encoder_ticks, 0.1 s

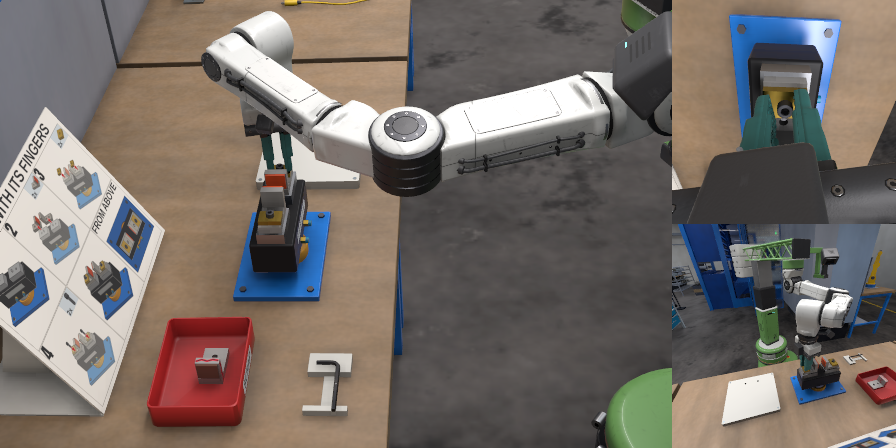R joints 1 86 80 68 -82 -97 34, 795 -360 152, 0 0 -100, -98 22 0, 18. Torso joints 408. Base. Camera 1137 988 1117, -24 -75 -62, -93 36 -8
2063,3024,2959,2822,1112,940,2437,18,408,0,0,2048

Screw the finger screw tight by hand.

2065,3014,2942,2822,1129,928,2097,18,408,0,0,2048
